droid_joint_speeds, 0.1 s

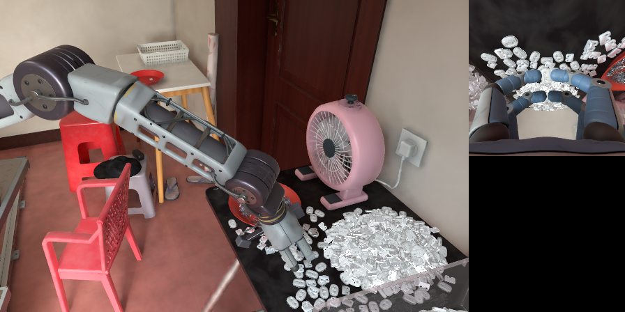R joints 28 60 57 21 43 -138, 1071 -331 150, 43 5 -90, -12 99 0, 12, tips 18 -14 130, 18 13 130, -18 8 129, -18 -8 129. Torso joints 333. Base. Camera 819 -847 760, 18 82 -54, 98 -21 1

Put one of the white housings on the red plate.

[0.00, -0.06, -0.03, -0.03, 0.09, 0.05, 1.00, 0.000, 0.000, 0.000, 0.000, 0.000, 0.000, 0.000, 0.000, 0.000, 0.000, 0.000, 0.000, 0.000, 0.000, 0.000, 0.00]
